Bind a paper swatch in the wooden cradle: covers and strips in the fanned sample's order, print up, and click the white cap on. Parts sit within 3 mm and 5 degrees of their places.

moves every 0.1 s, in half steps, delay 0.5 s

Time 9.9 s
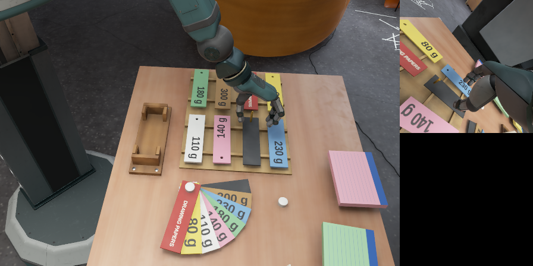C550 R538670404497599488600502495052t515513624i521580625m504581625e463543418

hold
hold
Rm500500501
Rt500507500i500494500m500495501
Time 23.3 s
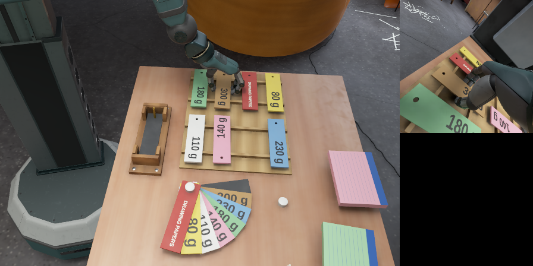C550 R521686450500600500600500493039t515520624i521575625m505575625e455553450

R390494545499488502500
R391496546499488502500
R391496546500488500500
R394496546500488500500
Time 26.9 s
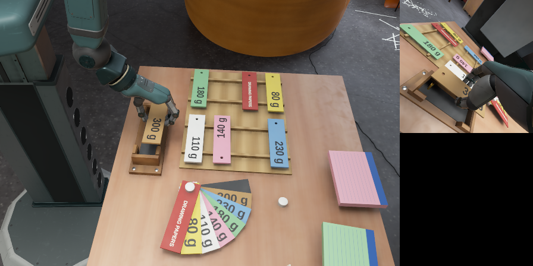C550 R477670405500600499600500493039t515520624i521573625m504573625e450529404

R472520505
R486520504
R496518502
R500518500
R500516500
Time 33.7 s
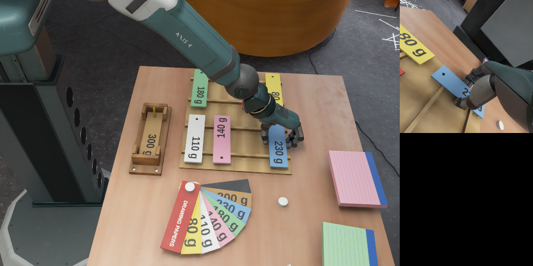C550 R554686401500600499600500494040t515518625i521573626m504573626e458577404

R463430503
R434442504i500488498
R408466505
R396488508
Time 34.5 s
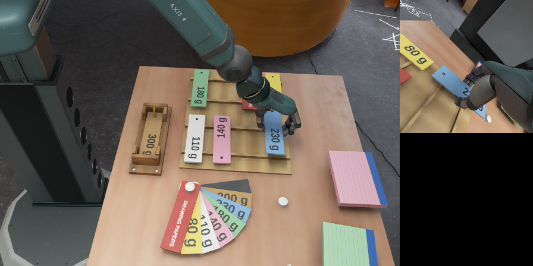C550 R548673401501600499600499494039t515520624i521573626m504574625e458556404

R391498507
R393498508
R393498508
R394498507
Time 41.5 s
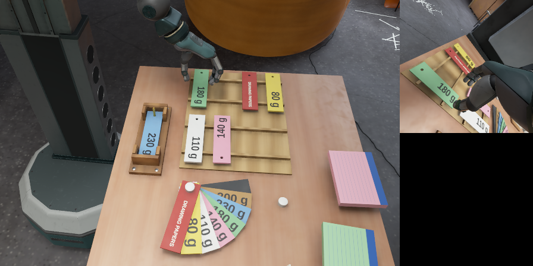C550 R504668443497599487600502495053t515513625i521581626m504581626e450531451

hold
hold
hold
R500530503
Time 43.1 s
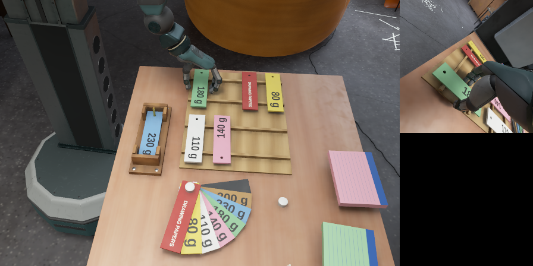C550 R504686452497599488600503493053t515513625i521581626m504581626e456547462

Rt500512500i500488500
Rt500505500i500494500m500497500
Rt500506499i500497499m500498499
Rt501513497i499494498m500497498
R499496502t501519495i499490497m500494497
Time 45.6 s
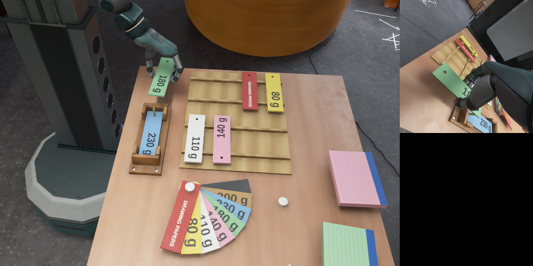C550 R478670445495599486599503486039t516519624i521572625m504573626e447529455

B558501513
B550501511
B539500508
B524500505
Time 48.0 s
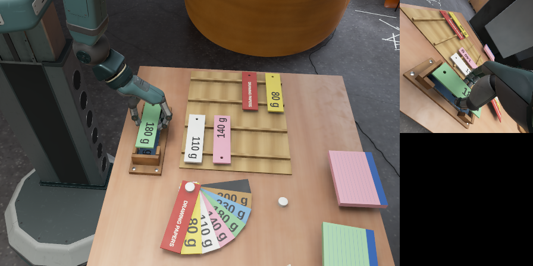C550 R473674406496599484600503495039t516519624i521572625m504573626e446533412

R497510500
R497522500
R500528500
R500526500
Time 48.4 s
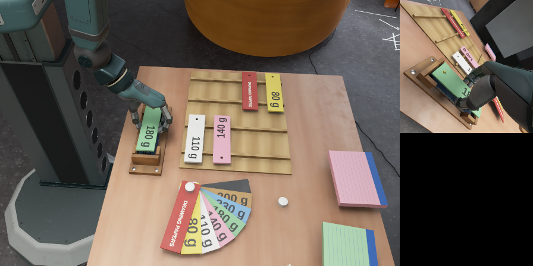C550 R473677405496599484600503495039t516519624i521572625m504573626e447536411

hold
R499506502
hold
R500500500
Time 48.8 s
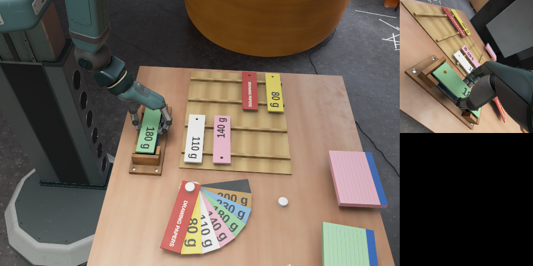C550 R472679405496599484600503495039t516519624i521572625m504573626e448538411

Rt501514498i500492499m500494499
R500500500t500505500i500497500m500498500
Rt500499500i500501500m500501500
R500502500t500497500i500503500m500503500
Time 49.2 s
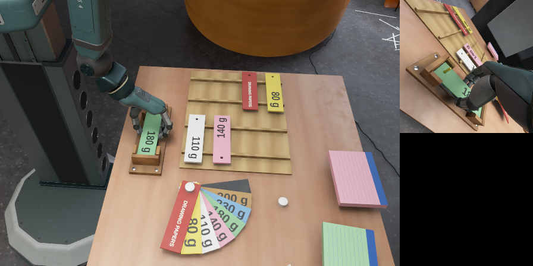C550 R472683405496599484600503495039t516519624i521572625m504573626e449541411

Rt500495500i500505500m500505500
R500498500t500494500i500507500m500508499
R500492500t500497500i500505500m500505499
R500472500
R503452500t500501500
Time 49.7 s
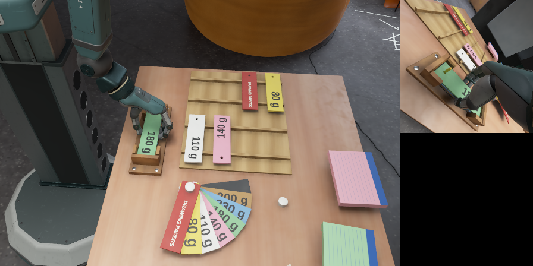C550 R472683406496599484600503495041t515518625i522573625m504573626e449541411

R527438499500498500500
R555440497
R585458496503498500500
R602480495
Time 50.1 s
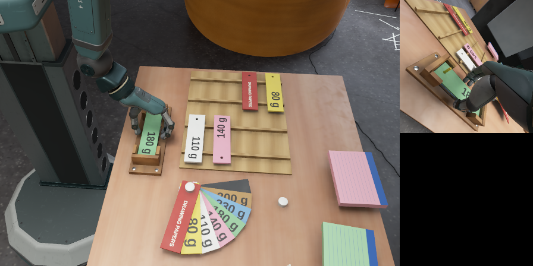C550 R473683405496599484600503495053t515512625i522580625m504581625e449541411

R607494495503500500500
R607496495503500500500
R606496496503500500500
R603496497
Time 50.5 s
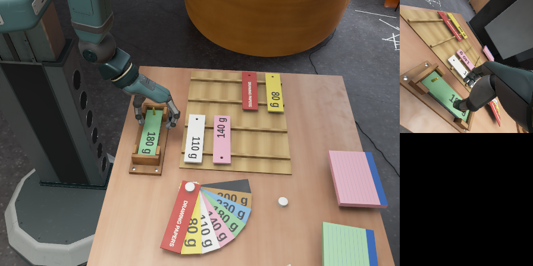C550 R478672405497599484600503496053t515513625i522580625m504581625e445530413

R585498496501500498500
R565496498501502498500
R534498500
hold
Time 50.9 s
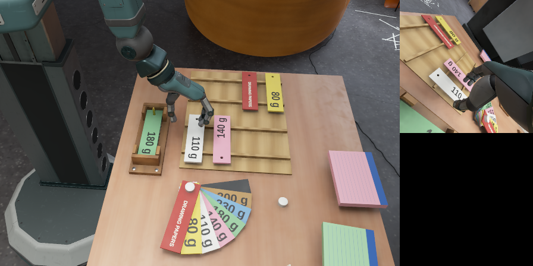C550 R499669404496599486600503496052t515513625i522580625m504581625e447531415

hold
hold
R500530500
R500560503
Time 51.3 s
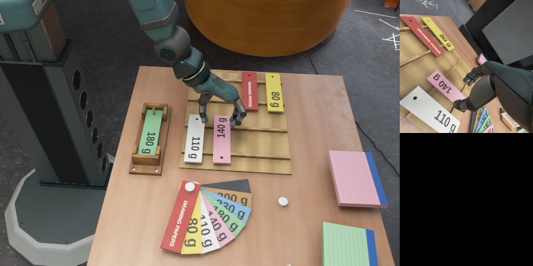C550 R517668403496599488600504496052t515513625i522580625m504581625e449537416

R500574503500500500500
R502564501
R497548500
R497534500
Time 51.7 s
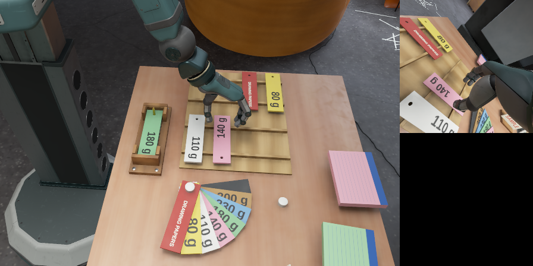C550 R518668404497599488600503496052t515513625i522580625m504581625e450538416

hold
hold
R500500500
hold
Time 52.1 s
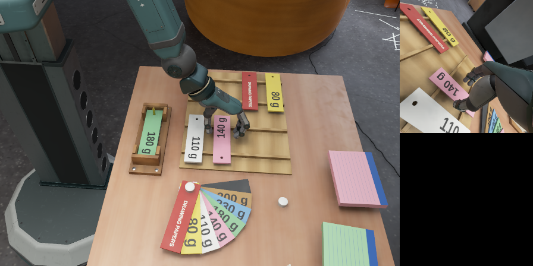C550 R519681404496599488600503496052t515513625i522580625m504581625e453549416

Rt500506500i499494500m500494500
Rt500512500i499488500m500488500
Rt500512500i500488500m500488500
Rt500502500i500499500m500501500
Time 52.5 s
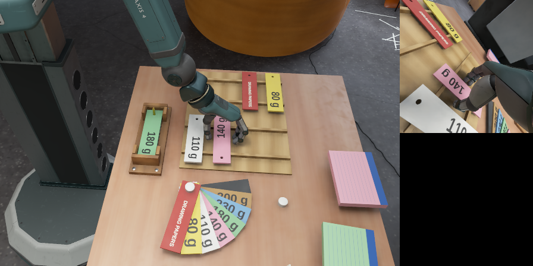C550 R519686404497599488600503496052t515513625i522580625m504581625e453553416

Rt500508498i500498499m500501499
Rt501516496i500494498m500499498
R500496500t501517496i500490497m500496498
R500474500t501516497i499487498m500492499
R497448500503504500500i499487498m500492499
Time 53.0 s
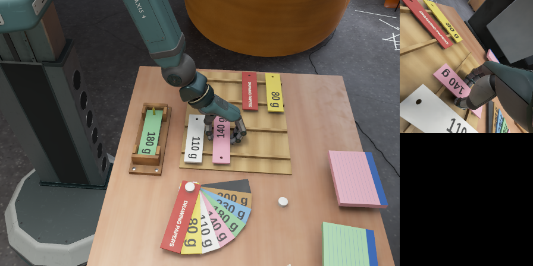C550 R519686404497599488600503496040t515518625i521573626m504573626e453553415

R486428498515522505500
R473426495529544512500t501517497
R461440493541564520500
R454458492546576524500
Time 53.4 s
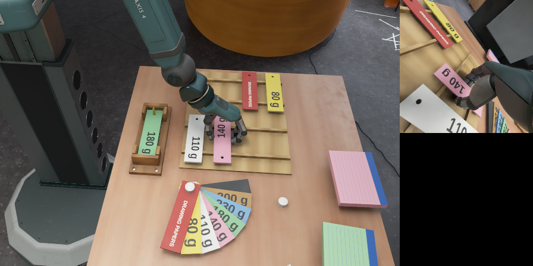C550 R519686404497599488600503496039t515521624i521575625m504575625e453553415

R450470494544584525500
R447476494540586527500
R447478494535588527500
R444480494531590529500
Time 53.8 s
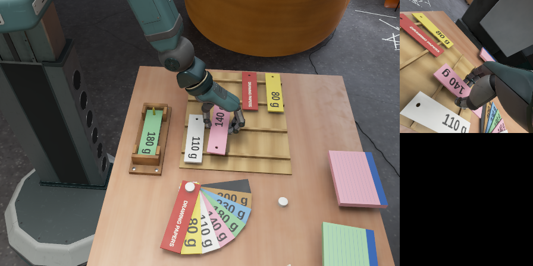C550 R516673404492600499598507482039t515520624i521573625m504574625e450541415

R444482497526590531500
R443488499521590531500
R445494500517588533500
R443498501510588535500
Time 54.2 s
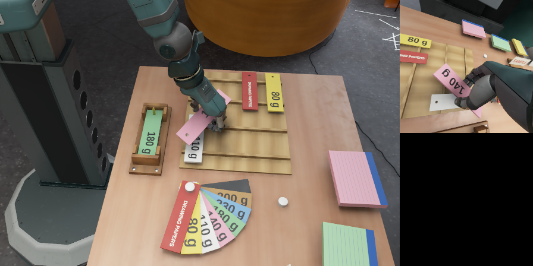C550 R506666404486592536571534438039t515520625i521573625m504574625e446532412

R444504504506588536500
R444510504501586538500
R447516507496584539500
R448518508490582542500
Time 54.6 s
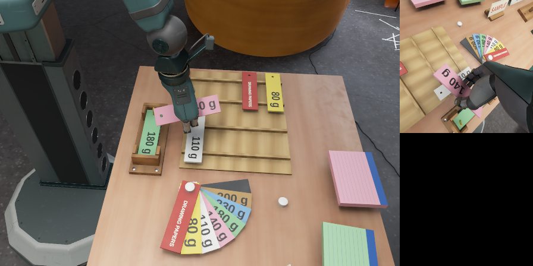C550 R495662405500582558514557419039t515520625i521573625m504574625e443527411

R448520511485580542500
R450518509479576543500
R452518509476570543500
R457516508473564540500
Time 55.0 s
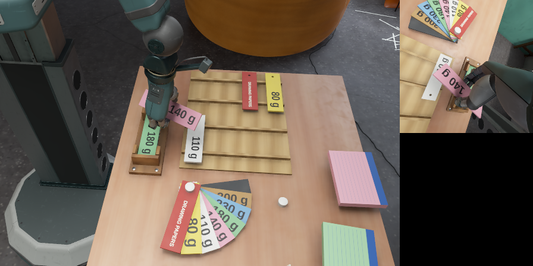C550 R484662405516581557451557433039t515520625i521573625m504574625e443527410

R465514507476550534500
R475510505481536526500
R487506502488518514500
R494502500496506505500
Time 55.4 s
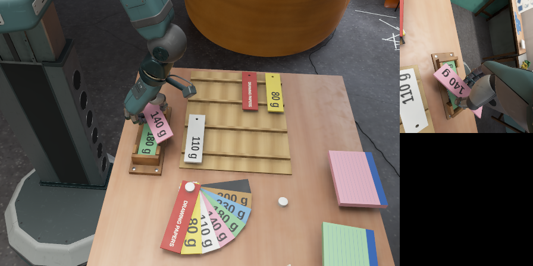C550 R473666406519591537410531470039t515520625i521573625m504574625e446532411

hold
hold
hold
hold
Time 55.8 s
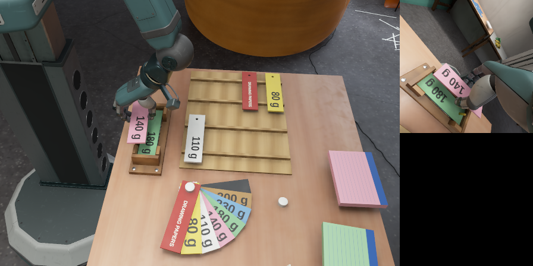C550 R466670406506598516400505503039t515520625i521573625m504574625e449539412

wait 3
R520508499
R538516496
R538524496
R524524497498500499500
R510522498
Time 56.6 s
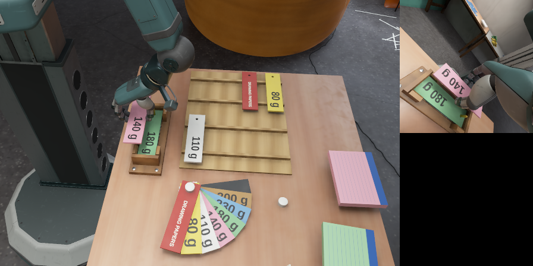C550 R465670406504599515400503506039t515520625i521573625m504574625e449540412

R503518500
R500518500
R500516500
hold
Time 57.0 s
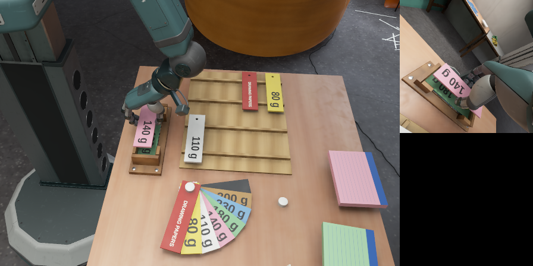C550 R471673406504599514400503505039t515520625i521573625m504574625e451545412

hold
hold
R500514500
R500526500
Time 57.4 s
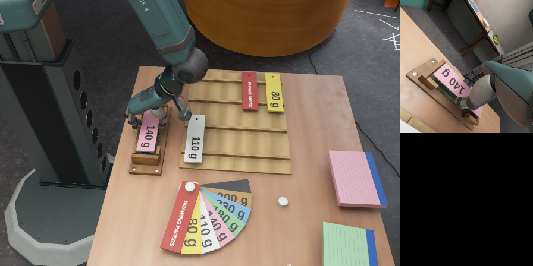C550 R472678405504599514400503505039t515520625i521573625m504574625e452549412

R498522499
hold
hold
hold
Rt501509498i500495499m500497499
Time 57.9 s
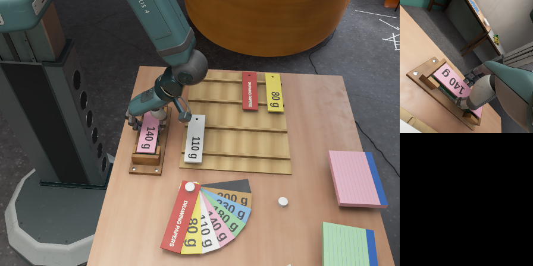C550 R472679405504599514400504505039t515520625i521573625m504574625e452551412

R500500500t500501500i500501500m500500501
Rt500498500i500502500m500502500
Rt500496500i500504500m500504500
Rt500493500i500506500m500507499
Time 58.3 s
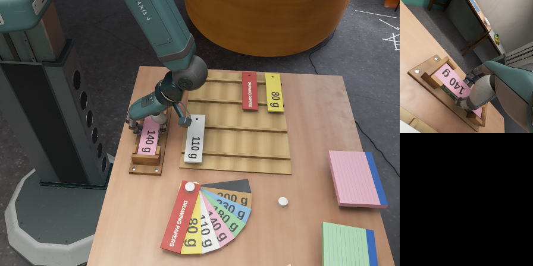C550 R472682405504599514400504506039t515520625i521573625m504574625e453553412

R499494502m500505500
R499472502t500497500m500503500
R500450500501498498500
R508440497512480486500
R515444495523458473500t500501500
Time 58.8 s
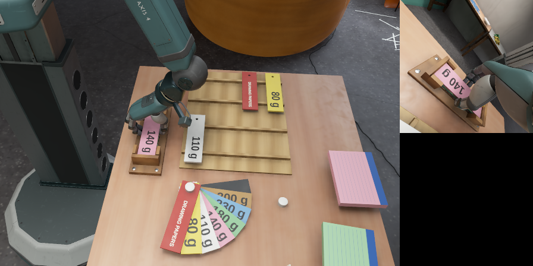C550 R472682405504599514400504506045t515516625i521577625m504577626e453553412

R521454494530442462500
R522466493528434458500
R524476494524428457500
R526480494520424459500
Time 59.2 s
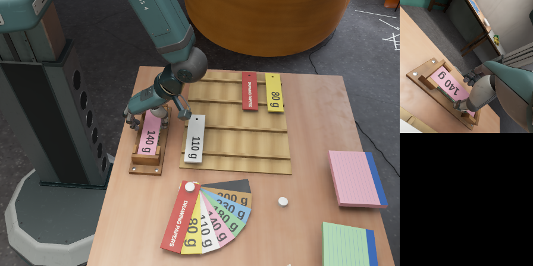C550 R472675405505599515400505504053t515512625i521581625m504581625e452549412

R530482496514422459500
R530486496510420461500
R530490496504418461500
R530492496499416465500
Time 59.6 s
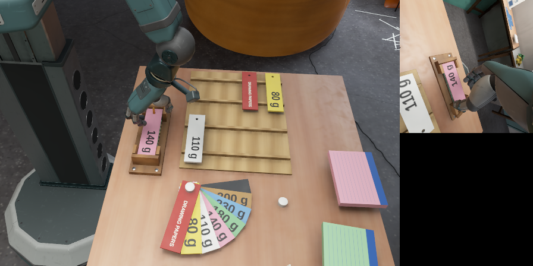C550 R477666405519590539412533467053t515513625i521581625m504581625e447534411

R531494498493414465500
R531498500489412467500
R531502503482412469500
R531504503478412470500
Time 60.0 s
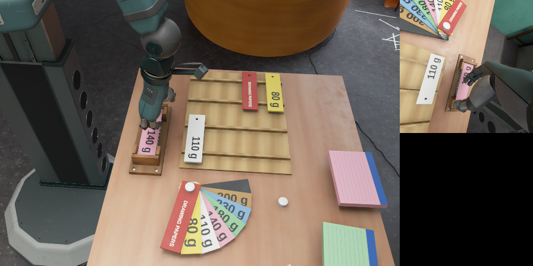C550 R483663405516580557454557432053t515513625i521581625m504581625e443527410

R530508505474412472500
R529510506468412473500
R528514508464412474500
R528514508460414476500
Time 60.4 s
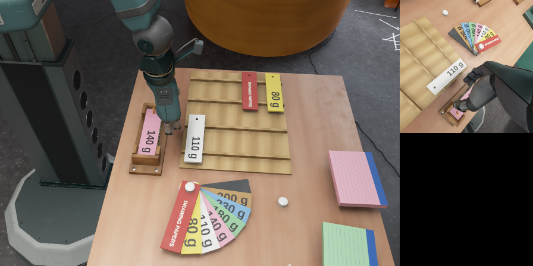C550 R489662404499582557515557419053t515513625i521581625m504581625e442525410

R525514508457420476500
R522514508457426479500
R516512509462442483500
R513508506471458488500
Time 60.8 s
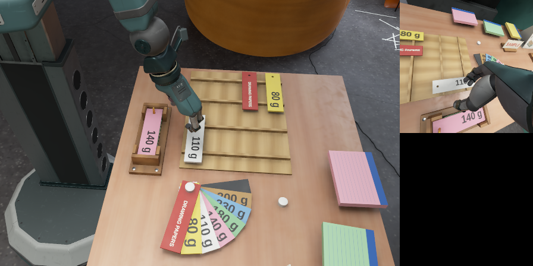C550 R494664404486593535571534438053t515513625i521581625m504581625e443526411

R506506502484478494500
hold
hold
hold
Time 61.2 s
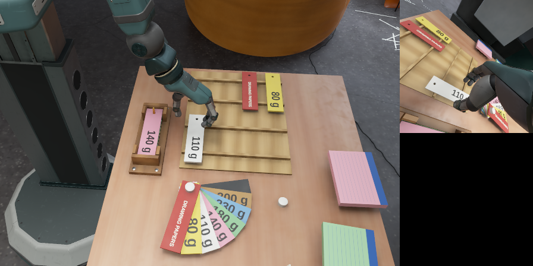C550 R500667404491600499598508481053t515513625i521581625m504581625e445529414

hold
hold
hold
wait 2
R499530502
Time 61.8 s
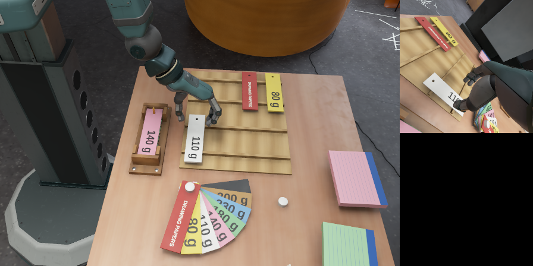C550 R501668404496599488600503494053t515513625i521581625m504581625e447531415

R499562502
R500574500
R500564500498500499500
R499548502
R499534502
R502516501
R500506500500500500500
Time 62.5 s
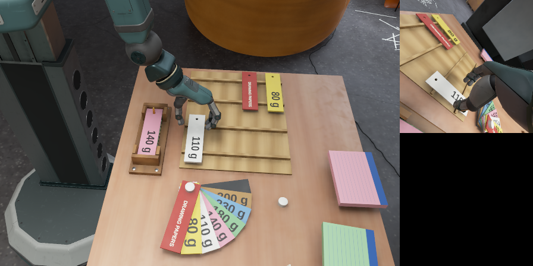C550 R501674405496599488600503494053t515513625i521581625m504581625e449536415

hold
hold
Rt500512500i500488500m500488500
hold
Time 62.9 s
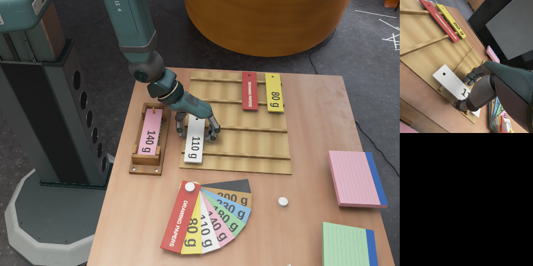C550 R501685405497599488600503494053t515513625i521581625m504581625e452546414

Rt500511500i500489500m500489500
Rt501504499i500499499m500501499
Rt501511497i500497498m500500498
Rt502518496i500493498m500498498
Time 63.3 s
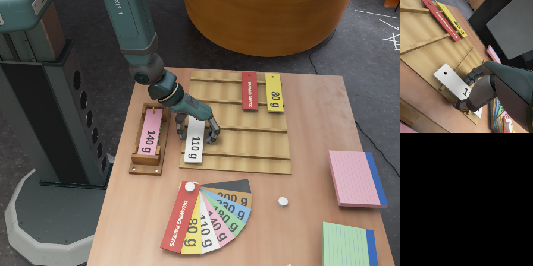C550 R501686405497599488600503494053t515513625i521581625m504581625e452547414

R500486500i500491498m500495498
R500460500t501516497i500488498m500492499
R486438501i500487498
R458428503
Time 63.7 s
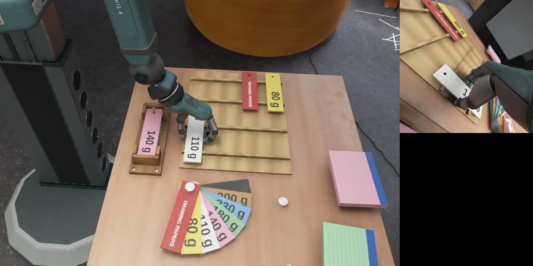C550 R501686405497599488600503494040t515518625i521573626m504573626e452547414

R429440505497500500500
R407464507
R405486506
R420494505499500502500
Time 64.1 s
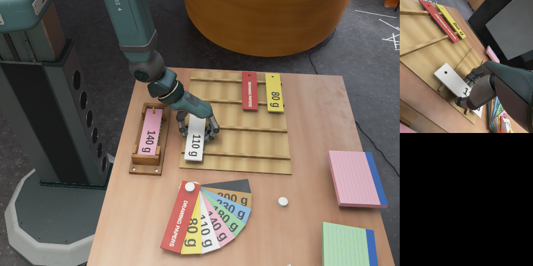C550 R501682405497599488600503494039t515521624i521575625m504575625e451544414

R448498502499500502500
R476498500
hold
hold
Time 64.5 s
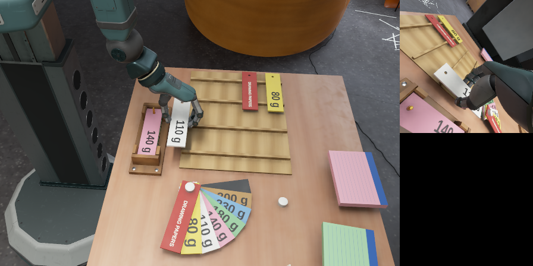C550 R489671406497599487600502494039t515520624i521573625m504574626e446531414

hold
R483508501499498502500
R469516500496496502500
R472522499
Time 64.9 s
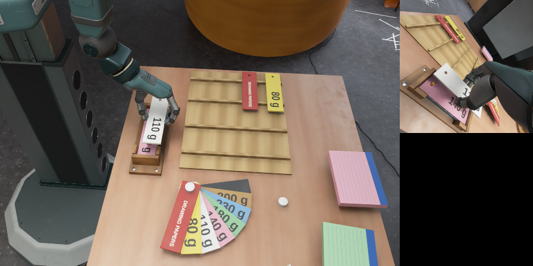C550 R477670406497599486600502494039t515520624i521573625m504574626e445529413

R486522501
R496520502
R500516500
R498514499
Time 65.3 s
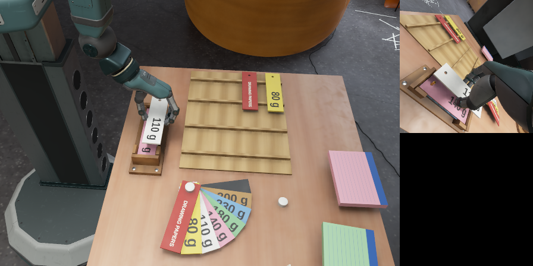C550 R476670406496599485600503494039t515520624i521573625m504574626e445529413

R500512500
R500508500
R500504500
hold
